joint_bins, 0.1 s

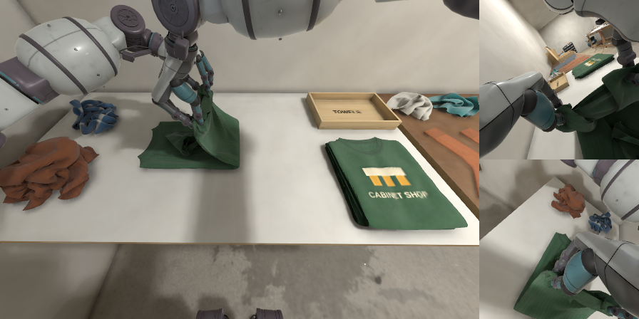R joints 143 18 -104 102 109 -61 -8, 615 140 187, 0 -31 -95, 3 95 -31, 3, tips 21 35 153, 30 58 153, 6 57 153. L joints 111 46 -72 82 130 -66 -62, 805 127 186, 0 -37 -93, -3 93 -37, 3, tips 20 -43 153, 29 -66 156, 4 -66 155. Torso joints 351. Base. Head 0 52. Camera 235 0 494, 62 0 -79, 0 -100 0

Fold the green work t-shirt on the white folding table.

127 120 127 122 128 127 130 0 128 128 128 128 128 128 128 128 128 124 131 131 125 132 126 121 0 128 127 128 128 128 128 128 128 128 128 128 128 128 128 128
